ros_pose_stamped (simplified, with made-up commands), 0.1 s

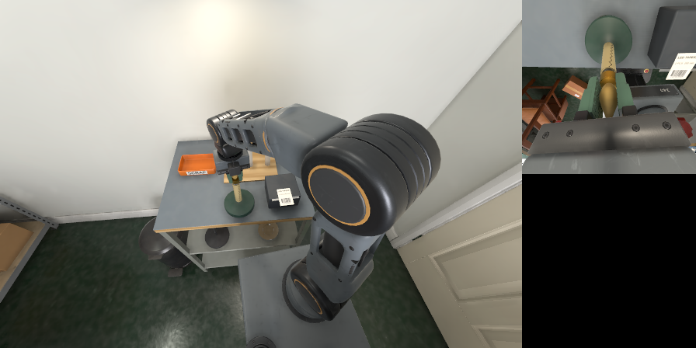R 390 165 185, 0 0 -100, 10 -99 0, 22. Base. Camera 14 152 652, 61 -12 -78, -19 -98 0
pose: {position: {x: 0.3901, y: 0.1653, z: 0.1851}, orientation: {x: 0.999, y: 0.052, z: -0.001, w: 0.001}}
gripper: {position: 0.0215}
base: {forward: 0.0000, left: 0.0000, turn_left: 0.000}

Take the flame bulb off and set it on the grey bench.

pose: {position: {x: 0.3915, y: 0.1672, z: 0.1990}, orientation: {x: 1.000, y: 0.030, z: -0.001, w: 0.001}}
gripper: {position: 0.0124}
base: {forward: 0.0000, left: 0.0000, turn_left: 0.001}
